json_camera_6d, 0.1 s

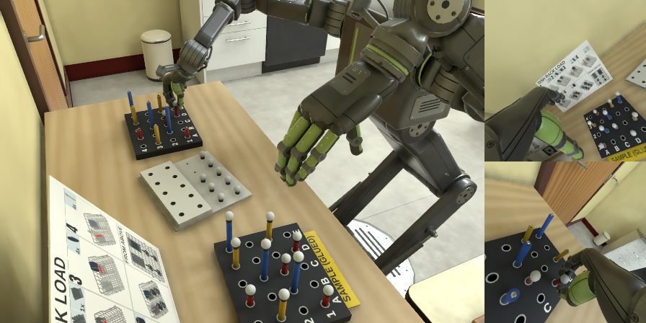R -216 -186 1238, 1 79 61, -68 -45 58, 18, tips 15 29 124, 24 61 125, 6 63 125, -10 42 57, -22 41 52. L 109 -6 527, 0 79 61, 93 -23 30, 96, tips 15 12 123, 21 -106 124, 4 -106 125, -13 -107 122, -28 -104 102. Base. Camera 678, 0 -79 -61
{"right": {"position": [-0.216, -0.186, 1.238], "rotation": [-0.734, 0.421, -0.533, -0.679, -0.445, 0.583], "gripper": 0.018, "thumb": [0.015, 0.029, 0.124], "index": [0.024, 0.061, 0.125], "middle": [0.006, 0.063, 0.125], "ring": [-0.010, 0.042, 0.057], "little": [-0.022, 0.041, 0.052]}, "left": {"position": [0.109, -0.006, 0.527], "rotation": [-0.376, -0.568, 0.732, 0.927, -0.231, 0.297], "gripper": 0.096, "thumb": [0.015, 0.012, 0.123], "index": [0.021, -0.106, 0.124], "middle": [0.004, -0.106, 0.125], "ring": [-0.013, -0.107, 0.122], "little": [-0.028, -0.104, 0.102]}, "base": [0.000, 0.000, 0.000]}

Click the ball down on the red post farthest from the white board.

{"right": {"position": [-0.215, -0.193, 1.231], "rotation": [-0.734, 0.421, -0.533, -0.679, -0.445, 0.584], "gripper": 0.027, "thumb": [0.015, 0.026, 0.124], "index": [0.024, 0.068, 0.125], "middle": [0.006, 0.068, 0.125], "ring": [-0.010, 0.040, 0.062], "little": [-0.021, 0.040, 0.056]}, "left": {"position": [0.109, -0.006, 0.527], "rotation": [-0.376, -0.568, 0.732, 0.927, -0.231, 0.296], "gripper": 0.096, "thumb": [0.015, 0.012, 0.123], "index": [0.021, -0.106, 0.124], "middle": [0.004, -0.106, 0.125], "ring": [-0.013, -0.107, 0.122], "little": [-0.028, -0.104, 0.102]}, "base": [0.000, 0.000, 0.000]}
